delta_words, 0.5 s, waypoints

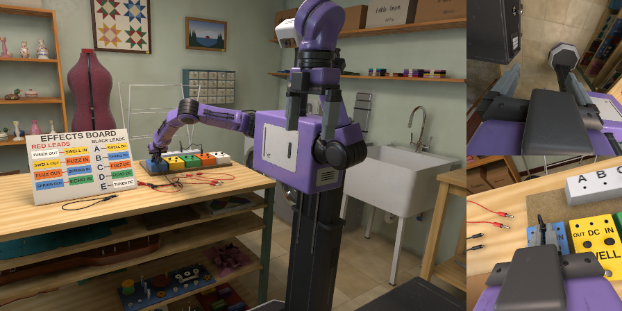R -428 468 1673, -38 65 66, 87 0 49, 11. L 161 109 635, 0 100 0, -51 0 86, 94. Base. Camera 1413, 1 26 97, 100 -3 0

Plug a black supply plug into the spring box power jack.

R right 1 up 2 tipaway 0 open 15 L near 1 tipaway 0 B500500500
